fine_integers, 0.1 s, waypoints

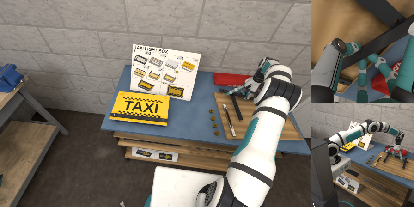R 721 -300 37, 0 -1 -100, 97 -25 0, 22, tips 0 -17 147, 110 -36 131, 11 16 147, -11 16 146, -108 -35 133. Base. Head 8 53. Camera 17 195 796, 59 8 -80, 14 -99 0
72113,-29964,3727,24781,19208,-2,2160,0,-1745,14684,11012,-3588,13129,1084,1588,14662,-1124,1621,14638,-10819,-3505,13347,0,0,0,1396,9263

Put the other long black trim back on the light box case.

72113,-29964,4327,24780,19206,0,565,0,-78,13674,10227,-3327,13782,234,238,13812,-293,377,13826,-10191,-3359,13863,-8,-20,0,1379,9261
